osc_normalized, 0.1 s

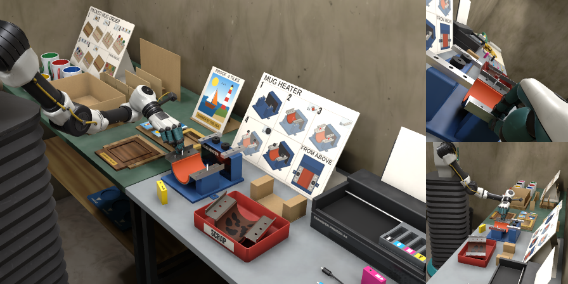R 457 -371 89, -13 -44 -89, -31 -83 46, 0, tips 14 41 123, 19 54 126, 6 54 125, -10 43 55, -22 42 51. Base. Camera -769 -1297 952, 74 48 -48, 54 -84 0

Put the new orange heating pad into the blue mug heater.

[0.000, 0.000, 0.000, 0.000, 0.000, 0.000, 1.00, 0.001, -0.013, 0.001, -0.003, 0.016, 0.001, 0.000, 0.018, 0.001, 0.000, 0.000, 0.000, 0.000, 0.000, 0.000, 0.000, 0.000, 0.000]
